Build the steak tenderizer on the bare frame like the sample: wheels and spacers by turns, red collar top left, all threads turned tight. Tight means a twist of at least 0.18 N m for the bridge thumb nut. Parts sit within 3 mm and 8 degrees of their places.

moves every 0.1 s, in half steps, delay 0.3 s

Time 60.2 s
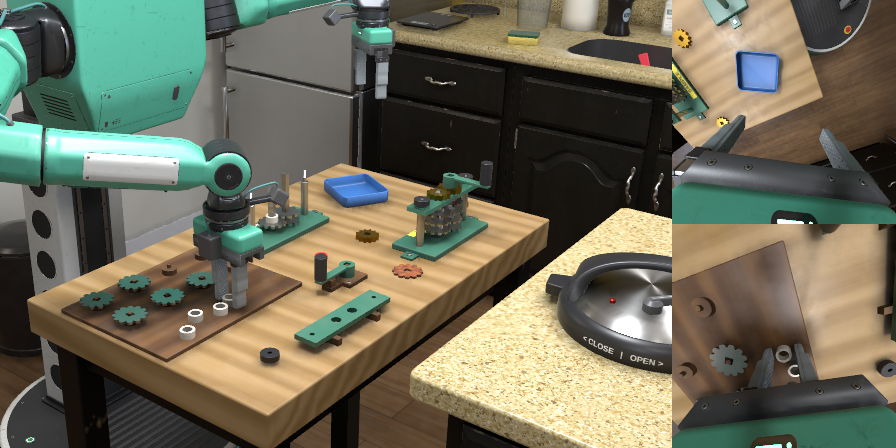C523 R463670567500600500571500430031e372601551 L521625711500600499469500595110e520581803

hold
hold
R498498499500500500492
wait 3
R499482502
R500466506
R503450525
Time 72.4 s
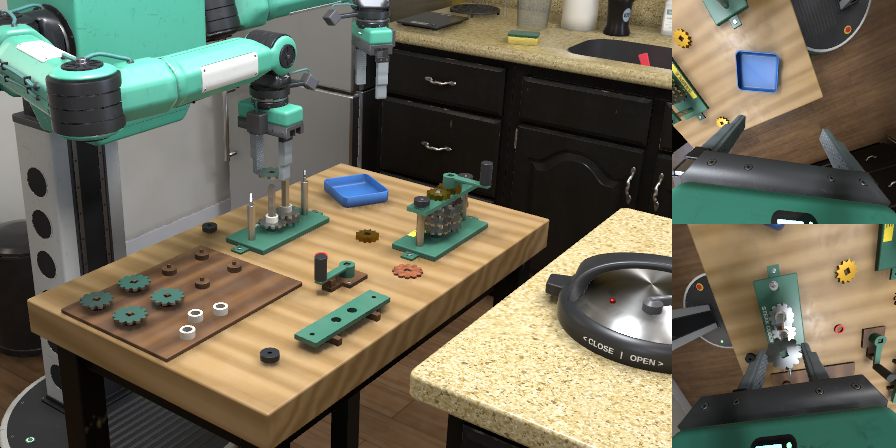C523 R475644636500600500580500439049e415589566 L521625711500600499469500595110e520581803

R496506498
R494516498
R494520498
R496518498
R497516501
R497518501
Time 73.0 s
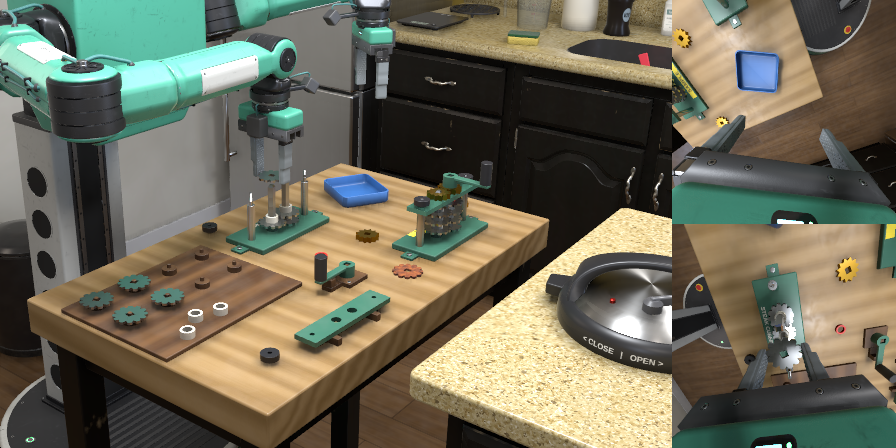C523 R475646636500600500579500439049e415590566 L521625711500600499469501595110e520581803

R497526501
R496536498
R498546499
R498552499e503522503
R497542501e503518503
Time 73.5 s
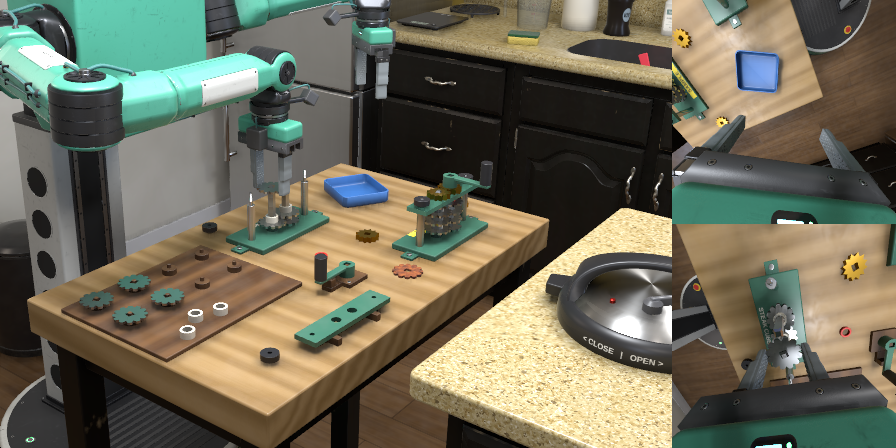C523 R475652636500600500579500439049e415593566 L521625711500600499469501595110e520581803

R496524498
R496510500
R498502499
hold
hold
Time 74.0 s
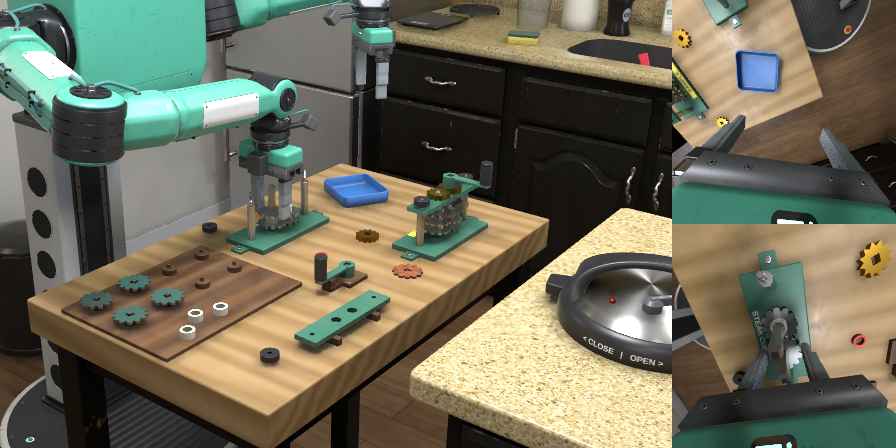C523 R475663636500600500579500439049e415599566 L521625711500600499469500595110e520581803

R496498500500500500512
hold
R498498499
hold
R498496499
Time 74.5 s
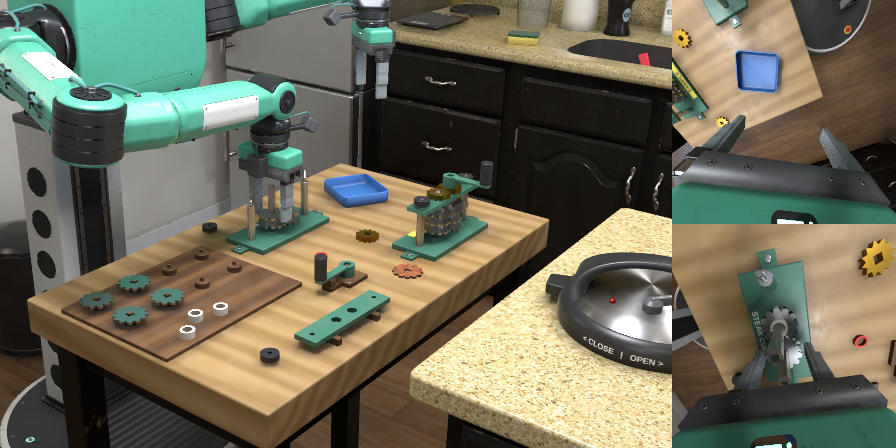C523 R475664636500600500579500439061e415599566 L521625711500600499469501595110e520581803

R496484498
R496466498
R497442501
R497426501
R494430498
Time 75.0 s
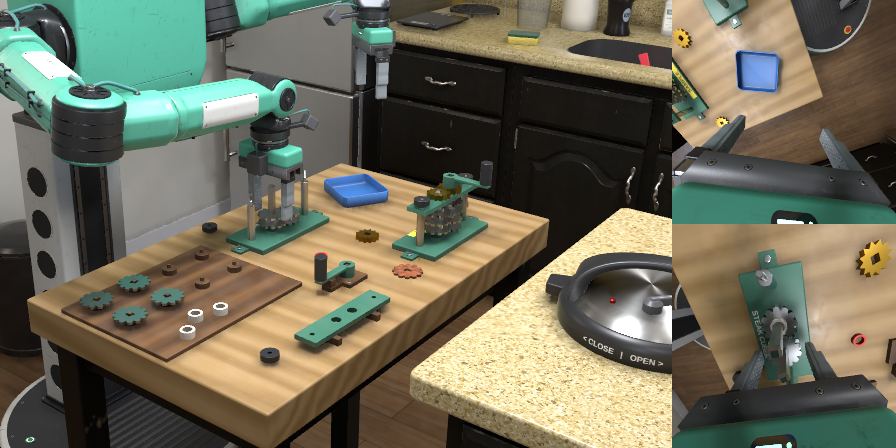C523 R475662636500600500579500439061e415598566 L521625711500600499469500595110e520581803

R493444491
R490458467
R487468443
R480480418
R478490402498498499500
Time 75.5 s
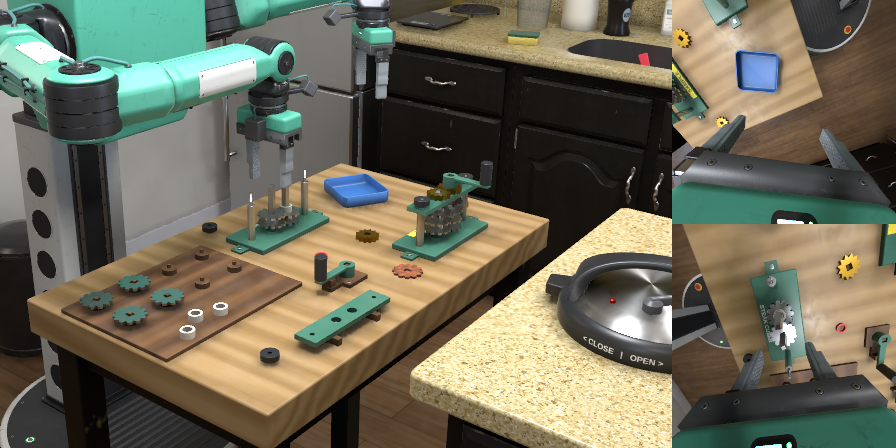C523 R475646635500600500579500439061e414590565 L521625711500600499469501595110e520581803

R477500395
R476506397500500500470e427500473
R476510397500500500500
R478510397
R478514397
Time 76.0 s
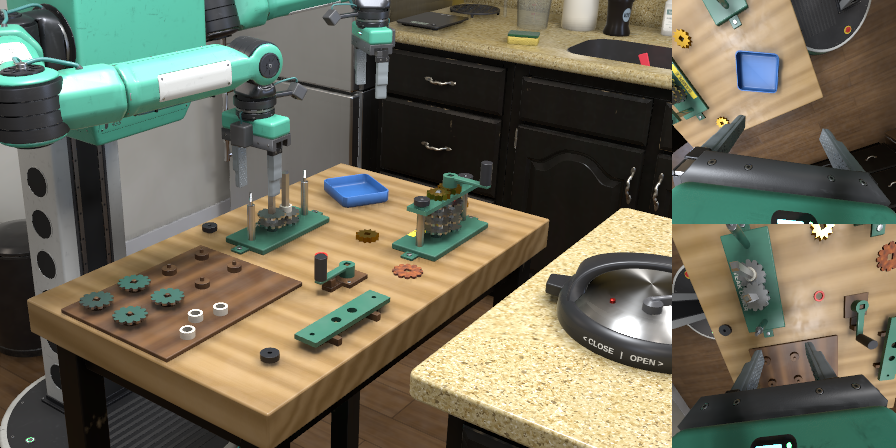C523 R470643611500600500580500440061e397589557 L521625711500600499469501595110e520581803

R478520397
R476524397
R477526399e452508491
R480532403
R482538410
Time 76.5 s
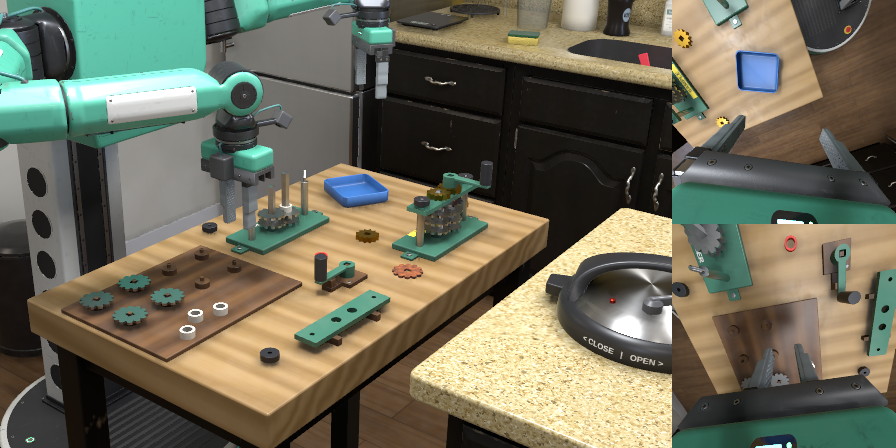C523 R465647584500600501580500440031e379591552 L521625711500600499469501595110e520582803

R484542430
R490538452
R494530478
R496522494
R499512502
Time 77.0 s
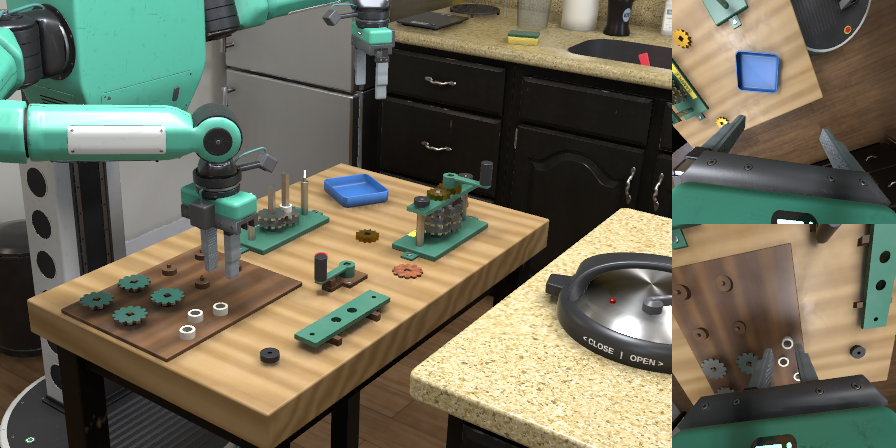C523 R460657562500600501580500440031e368594550 L521625711500600500469500595110e520581803

R499508502
hold
hold
hold
hold
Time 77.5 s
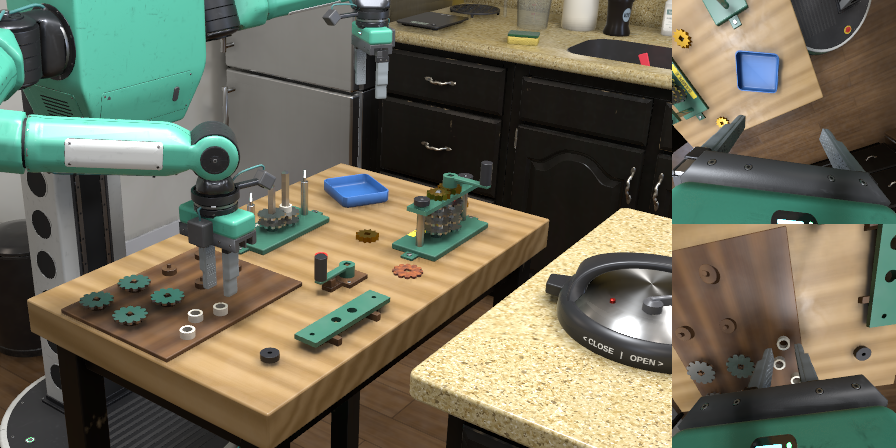C523 R460662560500600500580500440031e367597550 L521625711500600499469500595110e520581803

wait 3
R499510502
R498522504500498500500
R497530501
R498532499
R497526501
R497516501
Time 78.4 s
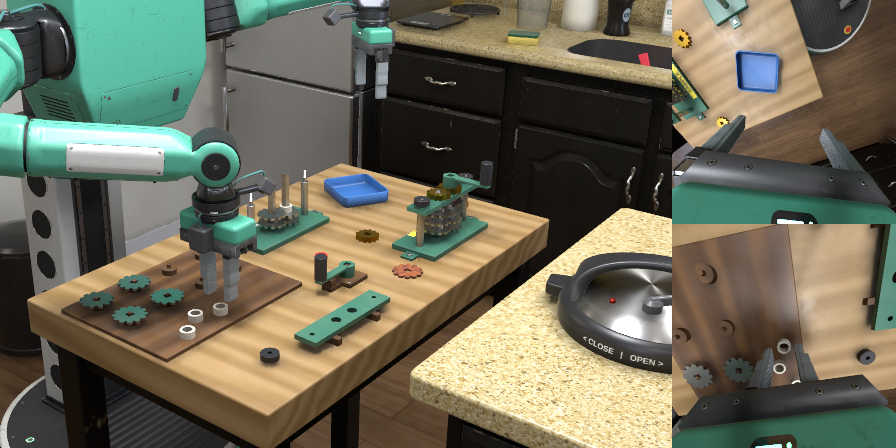C523 R460665560500600500580500440031e368598550 L521625711500600499469500595110e520581803

hold
hold
R499498502500500500485
hold
hold
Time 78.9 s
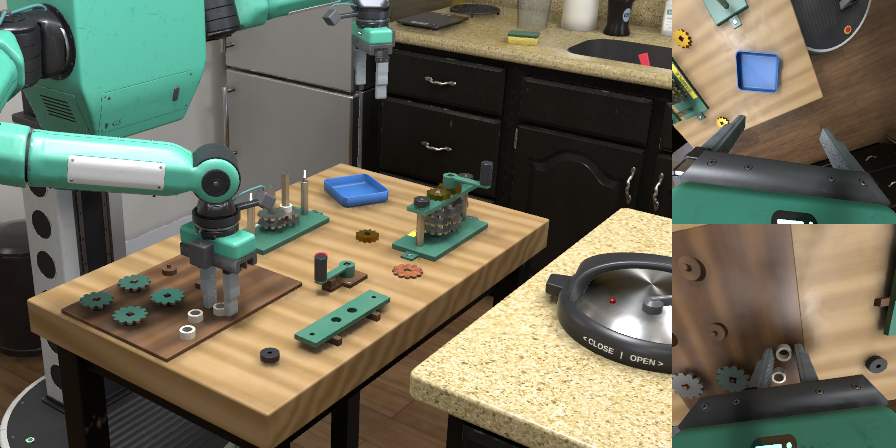C523 R460670560500600500580500440031e368600551 L521625711500600499469500595110e520581803

hold
hold
R497498501500500500492
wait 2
R499484502
R500466504
R501450522
R505442545e515476500
